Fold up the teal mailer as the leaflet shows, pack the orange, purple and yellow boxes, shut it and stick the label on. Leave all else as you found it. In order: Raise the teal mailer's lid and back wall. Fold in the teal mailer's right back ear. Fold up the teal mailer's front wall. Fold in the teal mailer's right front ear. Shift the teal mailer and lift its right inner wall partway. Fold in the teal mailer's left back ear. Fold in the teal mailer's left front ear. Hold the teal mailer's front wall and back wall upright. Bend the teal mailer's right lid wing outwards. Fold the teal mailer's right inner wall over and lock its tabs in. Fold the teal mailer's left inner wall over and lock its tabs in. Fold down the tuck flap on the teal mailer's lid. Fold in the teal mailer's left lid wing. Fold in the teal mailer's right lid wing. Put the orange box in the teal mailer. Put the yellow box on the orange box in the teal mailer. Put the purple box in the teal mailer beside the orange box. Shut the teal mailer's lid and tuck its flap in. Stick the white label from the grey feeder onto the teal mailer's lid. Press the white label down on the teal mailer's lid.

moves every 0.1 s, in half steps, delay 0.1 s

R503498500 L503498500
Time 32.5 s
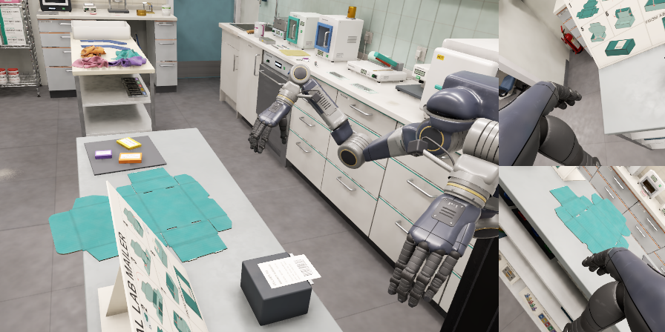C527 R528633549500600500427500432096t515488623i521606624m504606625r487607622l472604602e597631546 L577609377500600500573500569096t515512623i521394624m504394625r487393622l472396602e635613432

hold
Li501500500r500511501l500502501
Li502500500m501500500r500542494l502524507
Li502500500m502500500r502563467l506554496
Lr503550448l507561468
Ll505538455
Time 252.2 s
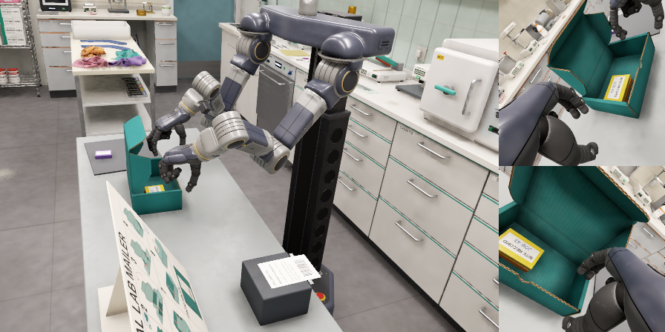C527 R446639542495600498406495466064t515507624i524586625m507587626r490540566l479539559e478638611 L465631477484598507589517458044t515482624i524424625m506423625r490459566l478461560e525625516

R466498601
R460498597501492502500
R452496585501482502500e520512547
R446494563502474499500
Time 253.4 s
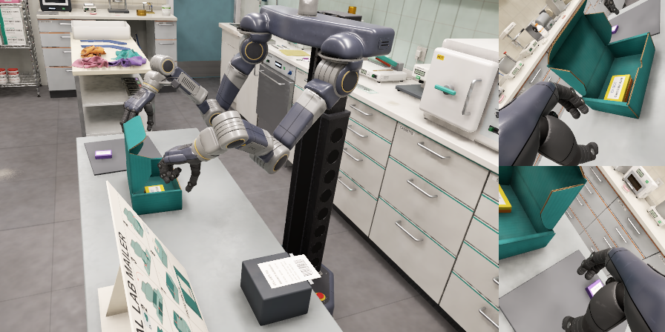C527 R415637572498600498440497420064t515507624i524586625m507587626r490540566l479539559e475639631 L465631477484598507589517458044t515482624i524424625m506423625r490459566l478461560e525625516

R457494500503464500500
R457496500502464499500
R459496499500464500500
R459494499500464500500
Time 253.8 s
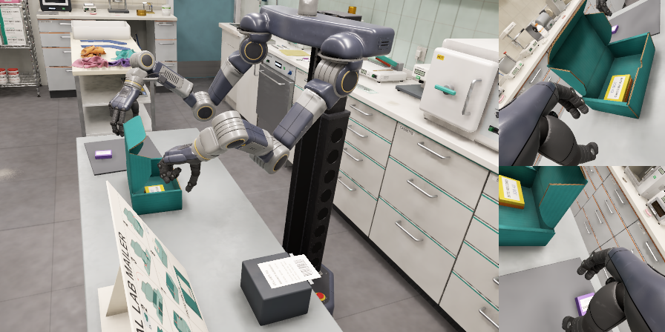C527 R405637571499600499465499406064t515507624i524586625m507587626r490540566l479539559e464633631 L465631477484599507589517458044t515482624i524424625m506423625r490459566l478461560e525625516

R457494500500464500500
R459494499500464500500
R458494497500466500500
R458494497501466502500
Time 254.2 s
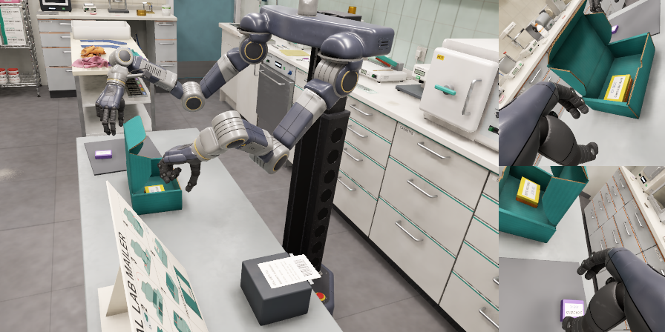C527 R395636571500600499492499400064t515507624i524586625m507587626r490540566l479539559e454623630 L465631477484599507589517458044t515482624i524424625m506423625r490459566l478461560e525625516

R459494499501464502500
R459494499502462499500
R462494499500466500500
R479496500500480500500
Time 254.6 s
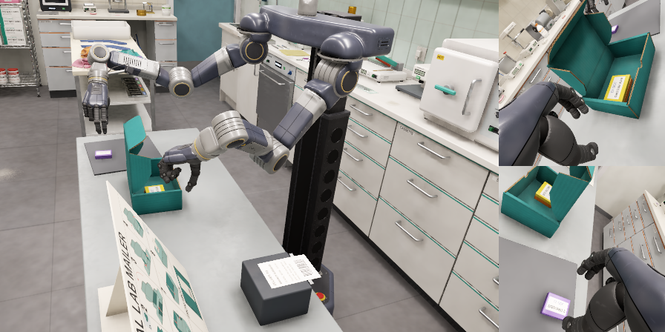C527 R385635570501600500519500402064t515507624i524586625m507587626r490540566l479539559e444609626 L465631477484599507589517458044t515482624i524424625m506423625r490459566l478461560e525625516

R496498501
hold
hold
hold
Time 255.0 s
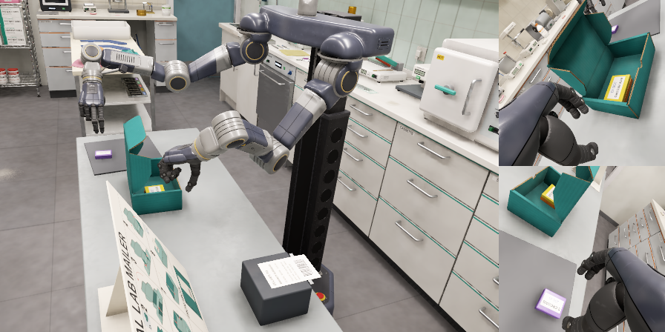C527 R383634570501600500525500403064t515507624i524586625m507587626r490540566l479539559e441602623 L465631477484599507589517458044t515482624i524424625m506423625r490459566l478461560e525625516

hold
R504500499
hold
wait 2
R504532502501498502500t500503500i500499500m500499500
